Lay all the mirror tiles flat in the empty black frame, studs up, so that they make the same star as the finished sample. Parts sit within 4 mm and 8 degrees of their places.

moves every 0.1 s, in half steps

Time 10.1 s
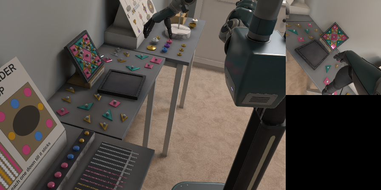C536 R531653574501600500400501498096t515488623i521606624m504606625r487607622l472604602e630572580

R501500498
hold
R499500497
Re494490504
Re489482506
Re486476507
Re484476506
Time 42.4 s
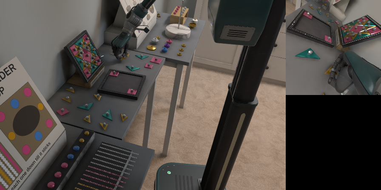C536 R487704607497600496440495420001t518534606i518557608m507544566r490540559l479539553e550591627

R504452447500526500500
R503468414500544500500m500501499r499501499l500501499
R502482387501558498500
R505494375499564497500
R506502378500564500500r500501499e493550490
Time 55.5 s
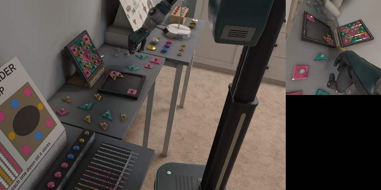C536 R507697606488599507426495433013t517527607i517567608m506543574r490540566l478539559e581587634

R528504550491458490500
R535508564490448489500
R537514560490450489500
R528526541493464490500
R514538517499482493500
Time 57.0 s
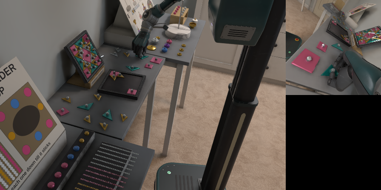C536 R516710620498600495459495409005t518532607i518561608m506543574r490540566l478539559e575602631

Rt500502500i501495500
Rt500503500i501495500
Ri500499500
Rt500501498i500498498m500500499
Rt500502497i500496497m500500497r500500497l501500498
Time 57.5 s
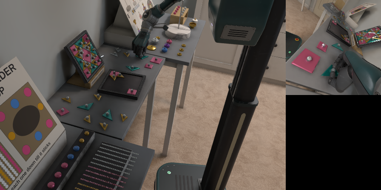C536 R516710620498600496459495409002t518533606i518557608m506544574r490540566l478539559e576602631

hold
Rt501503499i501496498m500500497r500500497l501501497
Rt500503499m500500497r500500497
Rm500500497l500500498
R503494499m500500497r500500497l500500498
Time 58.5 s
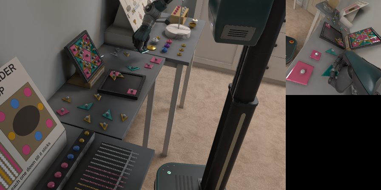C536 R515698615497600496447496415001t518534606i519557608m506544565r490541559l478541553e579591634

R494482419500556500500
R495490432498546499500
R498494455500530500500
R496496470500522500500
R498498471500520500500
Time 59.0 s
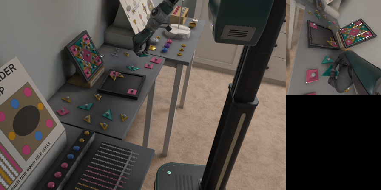C536 R514696602497600497422496438002t518534606i519557608m506545565r490541558l478542552e582586634

R498496471500518500500
R499498469500518500500
R496496470499518502500
R493496471499516502500e493502501
R495496476500512500500e487500501
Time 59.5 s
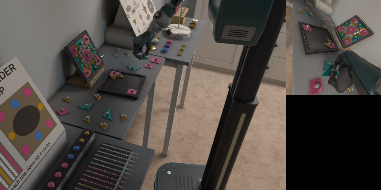C536 R513696595495600497413494451002t518534606i519557608m506545565r490541558l478542552e581586634

R495496481500510500500e486498502
R499498482500510500500e484496502
R497496483500510500500e484498502
R499496482501510498500
R501496483501510498500
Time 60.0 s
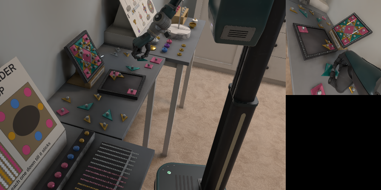C536 R512696591496600498409495459002t518534606i519557608m506545565r490541558l478542552e578585634

R501496483500510500500
R501498483502510501500
R501498483502510501500
R499496482500510500500
R498498484500510500500
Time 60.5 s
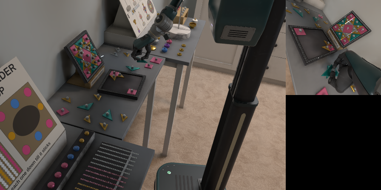C536 R512696587495600498406495467002t518534606i519557608m506545565r490541558l478542552e576586634

R499498482500510500500
R495498456500528500500
R492500424500552500500
R493504403501564498500e406562471
R493506401501566498500e392576457
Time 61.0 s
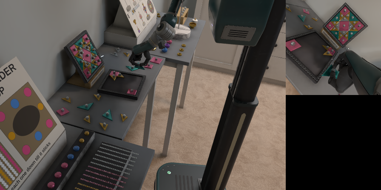C536 R510696571495600500400495505002t518534606i519557608m506545565r490541558l478542552e564594631

R491506402501566498500e390588438
R493508401501568498500e397598422
R494508410503560499500e413594414
R496510424502550501500e437580420
R498512451502532501500
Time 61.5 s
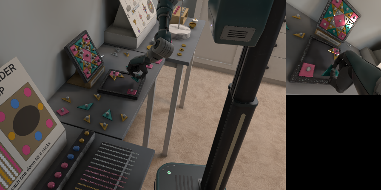C536 R508698549495600502416495554002t518534606i519557608m506545565r490541558l478542552e540617612

R499514478502514501500
R501510494500504500500
hold
hold
R501514498500504500500
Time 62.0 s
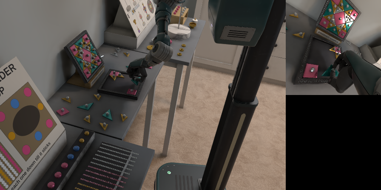C536 R508700548496600503418495558002t518534606i519557608m506545565r490541558l478542552e538621608

R501526498500508500500
R501528498
R501520498
R505512498
R508506497
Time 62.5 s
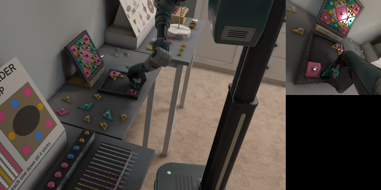C536 R508706548496600503420495560002t518534606i519557608m506545565r490541558l478542552e539624606

R505502498
R503502499t501503499r499501499
R501502498
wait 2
Rt500502499i500497499
R501498498t500501500i500499500
Rt500499500i500501500
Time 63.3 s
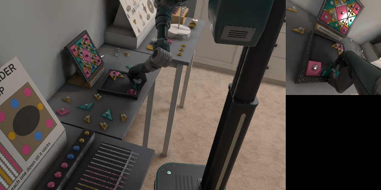C536 R508706548496600503420495560002t518534607i518557608m506545565r489542557l478542552e539624606

R501496498t500498500i500501500
R503496499t500498500i500502499
R503492499t500497500i500503500
R503478499t500494501i499507500m500500501r500499501l500499501e495486507
R497464501502498501500t500495500i499507500m500499505r500500502l501498503
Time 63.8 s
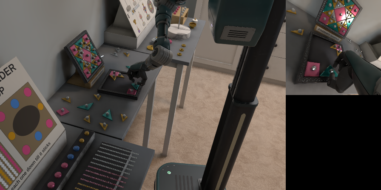C536 R508703548496600503420495560011t518528607i518563608m506545565r490542558l478541553e539623606

R486460518503488497500m500499507r500499506l500499502
R473466541506474496500t499500499m500500506l501498503
R455474572511456494500m500500504r500500504l501498503
R443482595514442493500m500500503r500500502l501499503e537406569
R435488607518434495500r500500502e548408565
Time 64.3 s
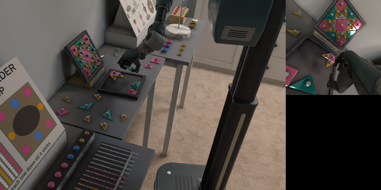C536 R497696565498599511404495528013t517527606i518567608m506544574r490541564l479539558e542607619

R436490610517432497500l500500502e553418554
R436494610518432499500r500500501e551434542
R434496609518434504500r500499501l500500501e544448530
R433500608517434505500e527462518
R427502606516432507500
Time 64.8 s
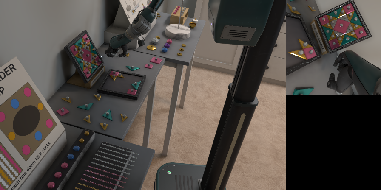C536 R479696595487596524406495467013t517527606i518567608m506544574r490540566l478539559e553591628

R417504599517432510500
R413506588517434512500
R417512568513442510500
R432520549510454507500
R459534523507474505500
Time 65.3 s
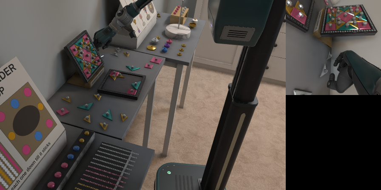C536 R457700614468592523435496424013t517527606i518567608m506544574r490540566l478539559e549599625

R484540506503490503500
R499528497
R502508496499500502500
hold
hold
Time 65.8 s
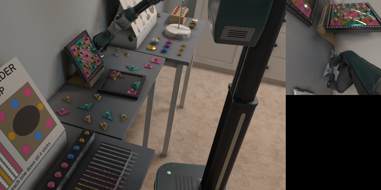C536 R457705614466591523436496423013t517527606i518567608m506544574r490540566l478539559e547606622

R499512497t501502500i500497500
R500524496t500505500i500495500
R500522496
R501510498t500503500i501495500
Rt500502500i500495500
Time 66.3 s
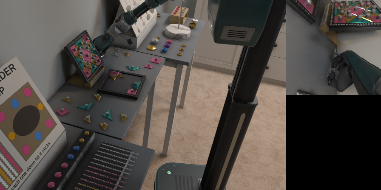C536 R456710614466591523436495423005t517532606i518561608m506544574r490540566l478539559e546610620

Ri501495500
Rt501502500i501495500
Rt501500500i500499500
Rt501501499i500498499m500500499r500500499
Rt500503498i500497498m500500497r500500497l501501498
hold
Rt500502500m500500497r500500497l501501497
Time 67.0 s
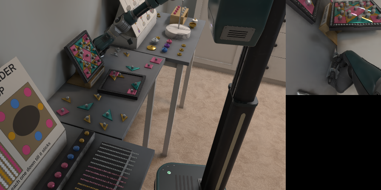C536 R456710614466591523436495423002t518534606i518558607m506544571r490540563l479539557e546610620

Rt500501500i500497499m500500497r500500497
Rm500500497r500501498l500500498
R501494498
R501470498r500501499l500500499
R504444495m500500499
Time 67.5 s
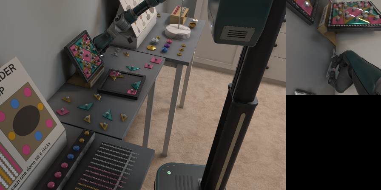C536 R456706614466591523436495423002t518534606i518558608m506544568r490541561l478540555e547608621

R524438486502504501500
R544450474500508500500
R568468449500512500500
R582480429500514500500
R583488410500516500500
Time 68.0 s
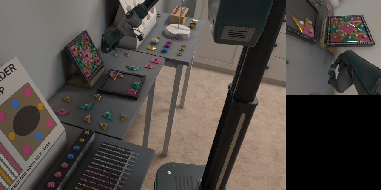C536 R471696603468591526429495430002t518534606i518558608m506544568r490541560l478540555e555594629

R575492400498518499500
R565498393499518497500t500502498i501496498r500501499l500501499
R557502392501518498500m500500499r500501498
R546504385501518498500t500503498i501495498m500501498l500501498
R534506384500518500500t500503499r500501498e450542469
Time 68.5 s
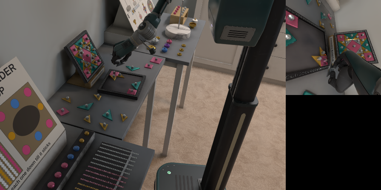C536 R486696575473591531418495443002t518534606i519558608m506544566r490542559l478541553e554596627

R515510397500514500500m500500498e440540463
R499512419502512501500m500500499
R493514451
R496512479t500502499i501496498
R499506497500500500500m500500501r500499501l501500501
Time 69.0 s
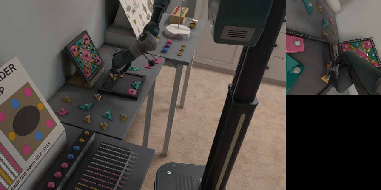C536 R486699560475591533414495448002t517534606i519557608m506544565r490543558l478541552e542605619

Ri500497499m500500502r500499502
Rl501499502
R501500498m500499502
hold
hold
R503512499500504500500
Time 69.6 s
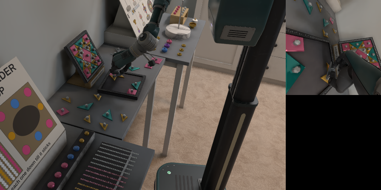C536 R486700561475591533414495448002t517534606i518558608m506543567r490542560l479540554e542605619

R503526499
R502528496500502500500
R501518498
R503512499
R503510499
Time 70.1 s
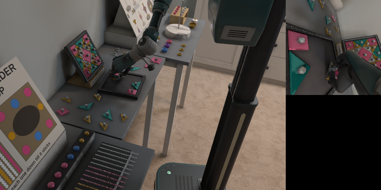C536 R486705561476591533413496450002t517534606i518558608m506543568r490542560l479540554e542609617

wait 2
Rt500501500
R501498498i500499500
Rt500499500i500501500
Rt500499500
R502496496t500498500i500502500
R502492496t500497500i500503500
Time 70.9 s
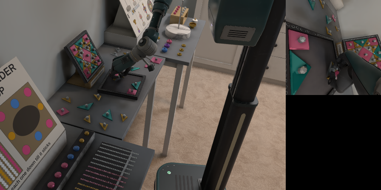C536 R486706561476591533413495450004t517532607i518559609m506543568r490542560l479540554e542609617

R503478499t500494500i499507500m500500501r500500501l500500501
R504466502500504500500i499507499m500500504r500500502l500500502
R508462512496514498500t500497500m500500505
R517468525491526496500m500500504r500500502l500500502e519474521
R527478543483544495500m500500503r500500502
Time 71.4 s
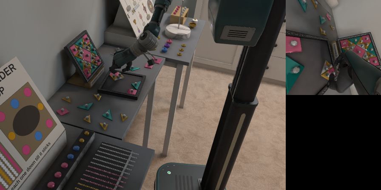C536 R488698563480593532409495459014t517526607i517567608m506543572r490542562l479540556e544605621

R536486557476558494500l500500502
R541494566474566495500r500500502
R541496566472568499500
R540500563473568501500r500499501l500499501
R540504563474566504500r500499501e543486517
